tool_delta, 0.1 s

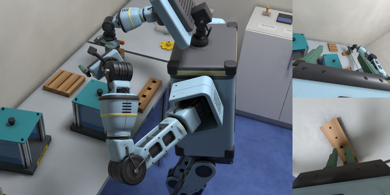R -168 1254 1949, 0 100 0, -79 0 62, 24. L -160 795 1230, -46 29 84, 74 -39 55, 110. Base. Camera 1325, 2 62 78, 100 -3 0

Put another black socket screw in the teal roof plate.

R499500500500500500500 L500500500 B500500500
